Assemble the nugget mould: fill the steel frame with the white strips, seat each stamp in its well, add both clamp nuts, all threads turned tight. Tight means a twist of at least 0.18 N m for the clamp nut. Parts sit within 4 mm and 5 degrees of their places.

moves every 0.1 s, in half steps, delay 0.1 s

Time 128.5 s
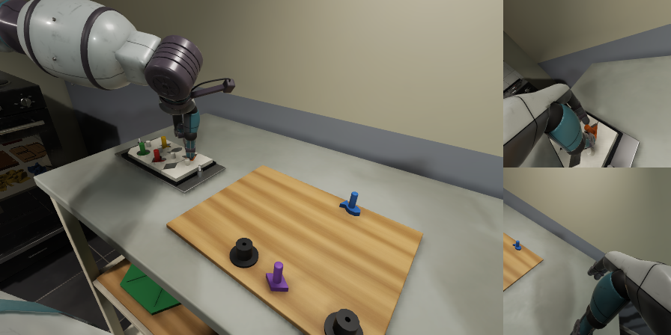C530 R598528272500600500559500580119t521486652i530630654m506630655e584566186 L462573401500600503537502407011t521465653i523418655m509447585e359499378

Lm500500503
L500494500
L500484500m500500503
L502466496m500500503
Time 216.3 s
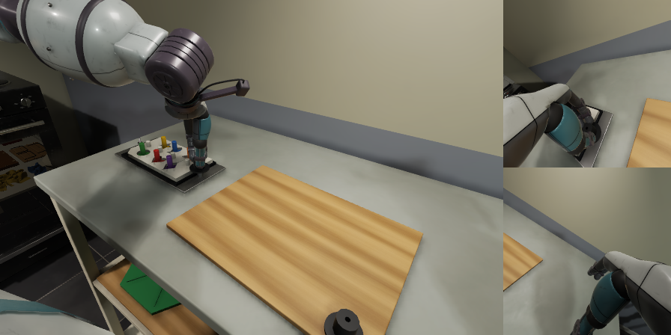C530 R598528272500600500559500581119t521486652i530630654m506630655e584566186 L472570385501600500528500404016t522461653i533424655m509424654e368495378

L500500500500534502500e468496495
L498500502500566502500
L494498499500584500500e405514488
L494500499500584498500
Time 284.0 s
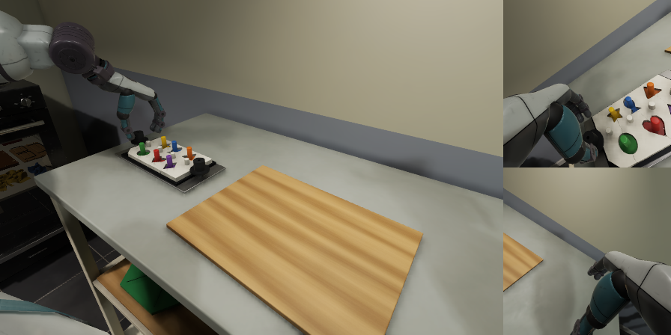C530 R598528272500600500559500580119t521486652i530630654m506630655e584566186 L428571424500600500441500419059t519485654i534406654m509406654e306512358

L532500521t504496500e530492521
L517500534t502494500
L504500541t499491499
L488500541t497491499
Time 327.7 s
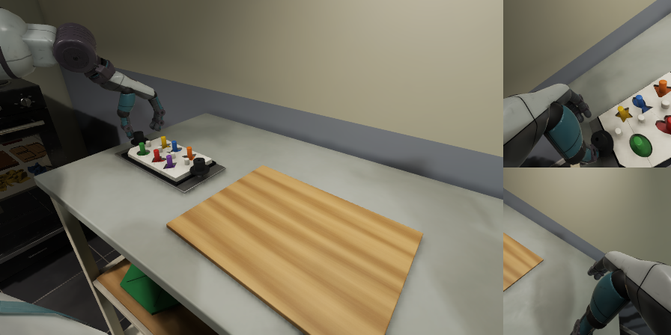C530 R598528272500600500559500581119t521486652i530630654m506630655e584566187 L425571432500600499441499419058t516485653i534406654m509405654e307509358

L539500510t503491500
L539500492t506492500e523490514
L529500475t509495500e512486505
L516500461t509501501e500492498
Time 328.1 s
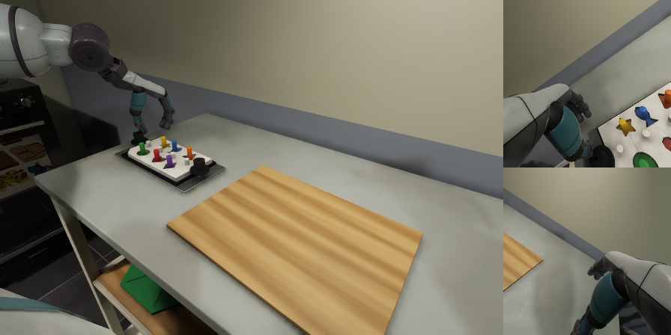C530 R598528272500600500559500580119t521486652i530630654m506630655e584566186 L432571432500600500440500420044t517470652i534406654m509405654e312507361

L498500460t508505502
L481502466t505509502
L468502477t501510501
L461502492t498510501
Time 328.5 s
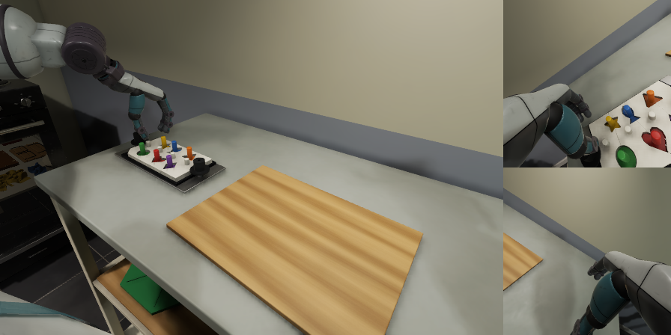C530 R598528272500600500559500580119t521486652i530630654m506630655e584566186 L430571425500600500441500419048t528475653i534406654m509405654e308508358

L463500510t495507500
L471502525t494503500
L486502535t493500499
L504500539t495497499e517492512
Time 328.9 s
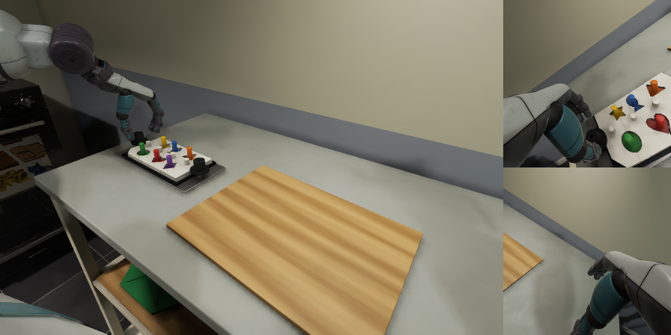C530 R598528272500600500559500581119t521486652i530630654m506630655e584566186 L423572428500600500441500419059t522485654i534406654m509405654e305509356

L521500534t497494499
L534498526t499491500
L539500510t503490500
L539500492t506490500
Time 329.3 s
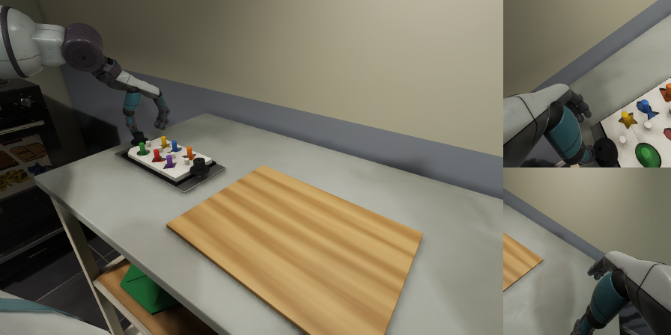C530 R598528272500600500559500581119t521486652i530630654m506630655e584566186 L428571434500600499440500420054t513480653i534406654m509405654e311508360

L531500475t509494500
L518502462t510500501
L498502458t508504501e485496488
L480502464t505507502e476498481
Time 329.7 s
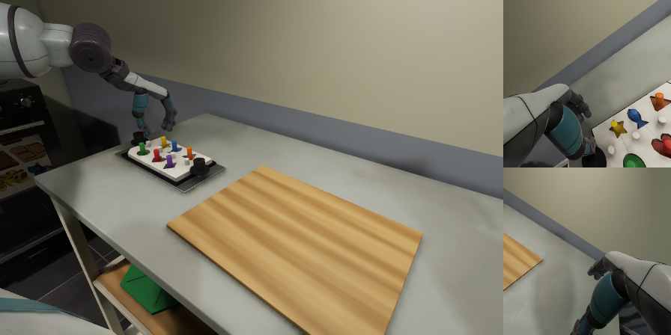C530 R598528272500600500559500580119t521486652i530630654m506630655e584566186 L432571428500600500440500420044t525470652i534406654m509405654e311507361

L468502477t501508501
L463502492t498508501
L465502509t495507500
L472500523t493503500
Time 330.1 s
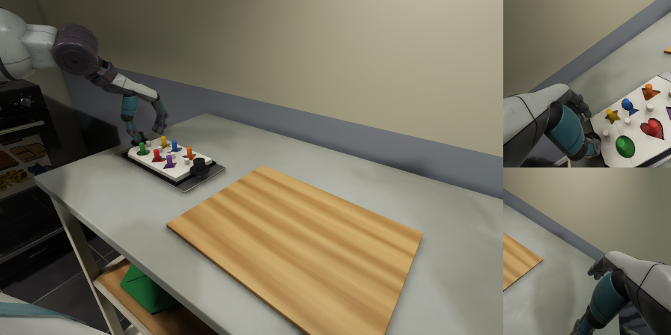C530 R598528272500600500559500581119t521486652i530630654m506630655e584566186 L426571425500600500441500419054t528481654i534406654m509405654e305509356

L486502535t492500500
L502502540t493496500
L520500536t496493499e526492519
L534500526t499492499e536488524
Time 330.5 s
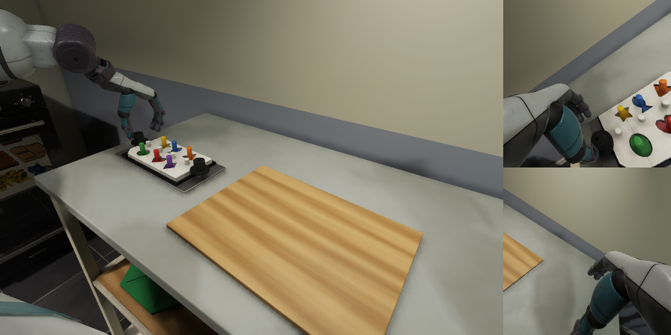C530 R598528272500600500559500581119t521486652i530630654m506630655e584566187 L425572432500600499441499419059t516485653i534406654m509405654e307509358

L539498508t503491499e534488522
L539498490t505494500
L531498475t509496501
L522500462t509501501
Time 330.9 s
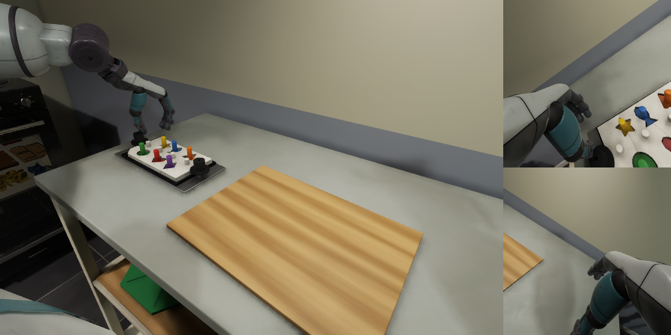C530 R598528272500600500559500580119t521486652i530630654m506630655e584566187 L432571432500600500440500420045t518471652i534406654m509405654e312507361

L502502456t507505501
L480502458t504507501
L463500470t499505500
L451500485t497503500e459506470
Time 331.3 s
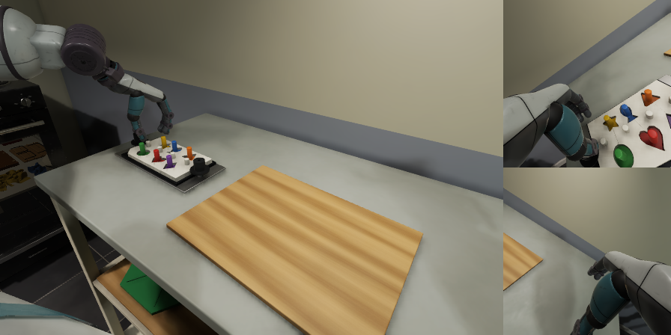C530 R598528272500600500559500581119t521486652i530630654m506630655e584566187 L429572424500600500441500419051t525477653i534406654m509405654e307508358

L460500496e466502474
L478500500
hold
hold
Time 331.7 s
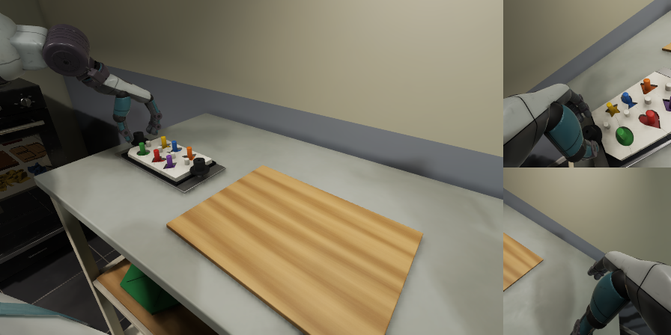C530 R598528272500600500559500580119t521486652i530630654m506630655e584566186 L424572423500600500441500419052t522478653i534406654m509405654e303509355

hold
L498500498t499497500i500503500m500503500
L495502493t499495500i500504500m500504500
L495502493i500504500m500504500
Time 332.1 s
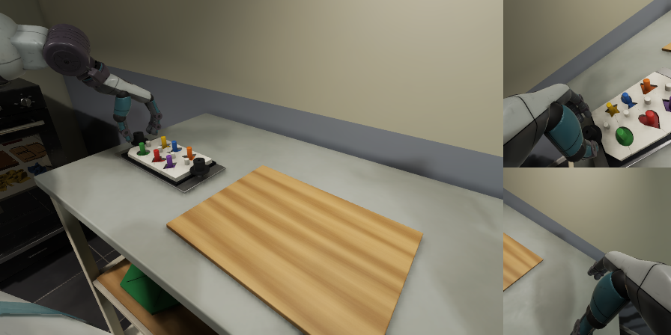C530 R598528272500600500559500580119t521486652i530630654m506630655e584566187 L423572422500600500441500419047t521476653i534408654m509408654e303509354

L495502493t500496500i500504500m500504500
L497502494t500497500i500504500m500504500
L496504496t500497500i500504500m500504500
L496504498t500497500i500504500m500504500
